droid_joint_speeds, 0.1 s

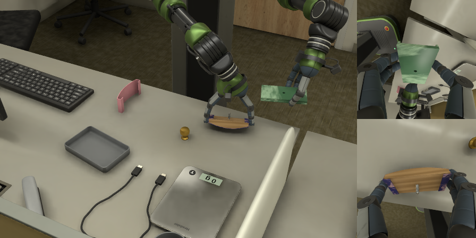R joints -30 10 71 33 -54 114, 494 67 42, 11 -2 -99, -15 -99 0, 119, tips 0 -68 146, 12 68 147, -12 68 147. L joints 14 1 99 29 -69 160, 518 239 154, -6 -27 -96, 98 -18 -1, 59, tips 0 38 145, 12 -39 146, -12 -39 146. Torso joints 725. Base. Camera 1580 -72 907, -78 -1 -62, -1 100 0

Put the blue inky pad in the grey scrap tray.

[-0.16, -0.40, 0.32, 0.06, 0.51, -0.87, 0.17, 0.000, 0.000, 0.000, 0.000, 0.000, 0.000, 0.000, 0.000, 0.000, 0.00, 0.00, 0.00, 0.00, 0.00, 0.00, 0.65, 0.000, 0.000, 0.000, 0.000, 0.000, 0.000, 0.000, 0.000, 0.000, 0.000, 0.000, 0.000, 0.00]
